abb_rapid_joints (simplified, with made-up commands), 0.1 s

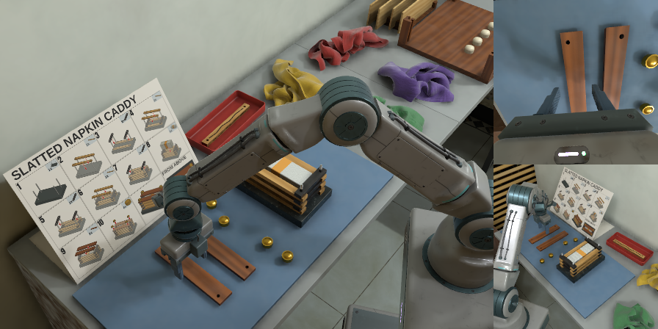R joints -5 46 14 84 -13 51 49, 636 140 56, 0 0 -100, -45 -89 -1, 62. Torso joints 502. Base. Camera 350 760 1091, 17 -66 -73, -97 -24 0
MoveAbsJ [-4.5,46.2,14.1,83.9,-12.8,51.2,49.5], v10, fine, tool0;
g_MoveTo 62.0;
Set_torso [501.9];
Set_base [0.0,0.0,0.0];

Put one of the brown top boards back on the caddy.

MoveAbsJ [-4.5,46.4,14.0,84.4,-12.8,50.4,49.5], v40, fine, tool0;
Set_base [0.0,-0.1,0.0];
